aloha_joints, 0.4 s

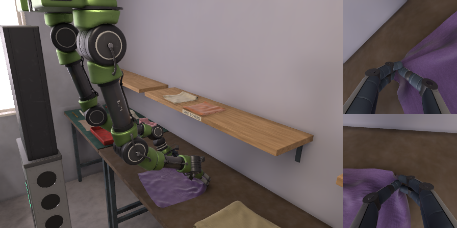R joints -2 6 60 58 -48 34, 600 -141 828, 67 0 -74, 11 -99 10, 0, tips 0 -6 146, 12 5 148, -12 6 146. L joints -10 8 62 30 -55 30, 599 101 829, 71 0 -71, -49 -71 -50, 0, tips 0 5 144, 12 -3 145, -12 -7 146. Torso joints 797. Base. Camera -206 -1029 1607, 53 78 -33, 83 -56 0
[-0.175, 0.148, 1.074, 0.529, -0.955, 0.523, 0.00, 0.000, 0.005, 0.144, 0.012, -0.003, 0.145, -0.012, -0.007, 0.146, -0.027, 0.108, 1.055, 1.005, -0.832, 0.594, 0.00, 0.000, -0.006, 0.146, 0.012, 0.005, 0.148, -0.012, 0.006, 0.146, 0.797, 0.000, 0.000, 0.000]

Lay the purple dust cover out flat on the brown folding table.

[-0.175, 0.148, 1.076, 0.529, -0.955, 0.523, 0.00, 0.000, 0.001, 0.142, 0.012, 0.000, 0.144, -0.012, -0.004, 0.145, -0.027, 0.108, 1.057, 1.005, -0.832, 0.594, 0.00, 0.000, 0.010, 0.138, 0.012, -0.010, 0.140, -0.012, -0.005, 0.141, 0.797, 0.000, 0.000, 0.000]
